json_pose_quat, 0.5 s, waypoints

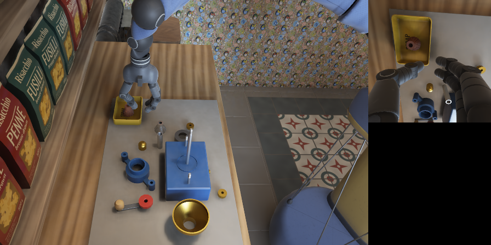R 859 -433 99, 2 0 -100, -95 31 -2, 25, tips 0 -24 176, 15 23 178, -15 23 178. Camera 1050 344 843, -29 -63 -72, -93 36 7
{"arm": {"position": [0.859, -0.433, 0.099], "rotation": [0.005, -0.589, 0.808, -0.007], "gripper": 0.025, "thumb": [0.000, -0.024, 0.176], "index": [0.015, 0.023, 0.178], "middle": [-0.015, 0.023, 0.178]}}

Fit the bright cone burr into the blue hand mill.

{"arm": {"position": [0.812, -0.373, 0.079], "rotation": [0.001, -0.588, 0.809, -0.001]}}
